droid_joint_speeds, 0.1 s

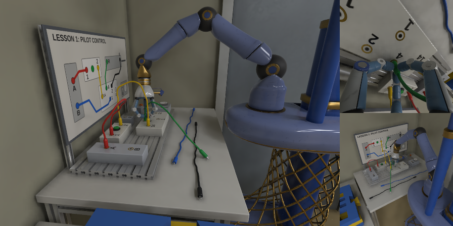R joints 14 49 19 83 0 53 -101, 591 48 76, -4 25 -97, -17 95 25, 10, tips 0 -14 132, 11 5 131, -11 7 131. Torso joints 536. Base. Camera 375 848 378, 12 -94 -32, -99 -12 -1

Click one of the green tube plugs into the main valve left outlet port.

[-0.02, 0.01, 0.00, 0.00, 0.00, -0.01, 0.01, 1.00, 0.000, 0.000, 0.000, 0.000, 0.000, 0.000, 0.000, 0.000, 0.000, -0.001, 0.000, 0.000, 0.00]
